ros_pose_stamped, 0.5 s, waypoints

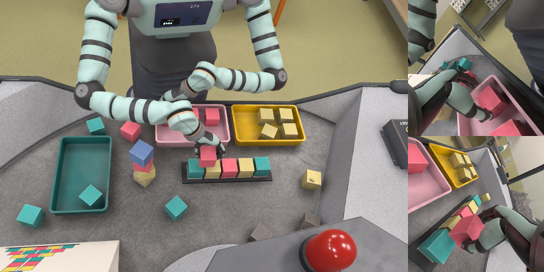R 585 -5 127, 24 -4 -97, 17 99 0, 45, tips 13 12 104, 18 69 106, 3 69 105. L 355 -72 86, 0 0 -100, 7 100 0, 62, tips 13 -2 105, 18 -77 106, 4 -77 105. Base. Camera 1037 -256 1031, -49 24 -84, 25 96 13
right_pose: {position: {x: 0.5851, y: -0.0046, z: 0.1265}, orientation: {x: 0.083, y: 0.989, z: -0.011, w: 0.122}}
right_gripper: {position: 0.0447}
right_thumb: {thumb_x: 0.0131, thumb_y: 0.0117, thumb_z: 0.1045}
right_index: {index_x: 0.0181, index_y: 0.0687, index_z: 0.1055}
right_middle: {middle_x: 0.0032, middle_y: 0.0693, middle_z: 0.1052}
left_pose: {position: {x: 0.3546, y: -0.0716, z: 0.0856}, orientation: {x: -0.037, y: -0.999, z: 0.001, w: 0.000}}
left_gripper: {position: 0.0624}
left_thumb: {thumb_x: 0.0127, thumb_y: -0.0018, thumb_z: 0.1047}
left_index: {index_x: 0.0180, index_y: -0.0769, index_z: 0.1057}
left_middle: {middle_x: 0.0038, middle_y: -0.0767, middle_z: 0.1054}
base: {forward: 0.0000, left: 0.0000, turn_left: 0.000}

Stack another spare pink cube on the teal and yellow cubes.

right_pose: {position: {x: 0.5835, y: -0.0060, z: 0.0990}, orientation: {x: 0.075, y: 0.991, z: -0.004, w: 0.115}}
right_gripper: {position: 0.0296}
right_thumb: {thumb_x: 0.0141, thumb_y: 0.0305, thumb_z: 0.1015}
right_index: {index_x: 0.0178, index_y: 0.0568, index_z: 0.1044}
right_middle: {middle_x: 0.0032, middle_y: 0.0633, middle_z: 0.1042}
left_pose: {position: {x: 0.3547, y: -0.0714, z: 0.0578}, orientation: {x: -0.033, y: -0.999, z: 0.001, w: 0.000}}
left_gripper: {position: 0.0613}
left_thumb: {thumb_x: 0.0128, thumb_y: -0.0029, thumb_z: 0.1047}
left_middle: {middle_x: 0.0038, middle_y: -0.0751, middle_z: 0.1054}
base: {forward: 0.0000, left: -0.0001, turn_left: 0.000}
